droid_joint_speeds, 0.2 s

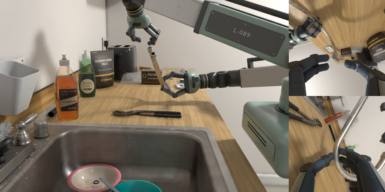R joints -44 77 246 93 -55 -84, 476 524 989, -17 98 -9, 29 13 95, 9, tips 0 -14 144, 12 12 146, -12 11 146. L joints 58 108 174 40 -94 -162, 502 602 1159, 63 -19 -75, 35 93 5, 33, tips 0 25 129, 12 -25 131, -12 -25 131. Torso joints 646. Camera -615 523 1227, 97 7 -25, 7 -100 1

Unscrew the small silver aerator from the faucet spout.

[0.00, 0.00, 0.000, 0.00, 0.00, 0.00, 1.00, 0.000, 0.000, 0.000, 0.000, 0.000, 0.000, 0.000, 0.000, 0.000, -0.07, -0.01, -0.005, -0.04, 0.06, -0.04, 0.74, 0.000, 0.000, 0.000, 0.000, 0.000, 0.000, 0.000, 0.000, 0.000, 0.000]
